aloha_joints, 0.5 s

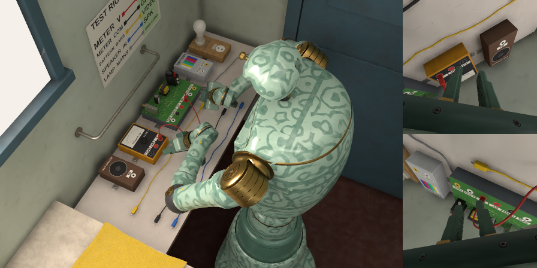R joints 34 47 -75 107 22 -93 76, 449 -288 115, 66 -32 -68, -22 78 -59, 22. L joints 44 9 -88 91 35 -115 85, 436 21 126, 67 20 -71, 37 74 56, 25. Torso joints 436. Base. Camera -170 820 1684, 28 -49 -82, -89 -46 -3
[0.759, 0.155, -1.531, 1.591, 0.611, -2.003, 1.489, 0.22, 0.596, 0.813, -1.314, 1.862, 0.387, -1.617, 1.318, 0.20, 0.436, 0.000, 0.000, 0.000]

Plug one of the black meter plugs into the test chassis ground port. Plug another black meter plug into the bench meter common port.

[0.691, 0.188, -1.335, 1.597, 1.174, -2.618, 1.123, 0.23, 0.626, 0.629, -1.278, 1.801, 0.934, -2.304, 0.929, 0.23, 0.437, 0.000, 0.000, 0.000]
